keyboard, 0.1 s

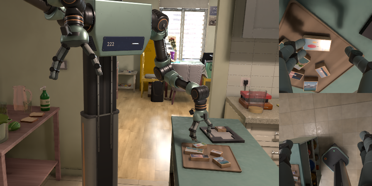R -196 146 876, 9 94 -32, -99 13 11, 126, tips 0 -75 146, 12 74 147, -12 74 147. L 343 552 1395, 11 99 0, 87 -9 48, 77, tips 0 48 145, 12 -47 146, -12 -47 147. Base. Camera 619, 1 23 97, 100 -3 0

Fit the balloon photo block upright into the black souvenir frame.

L> a3 f4 s4 e1 j1
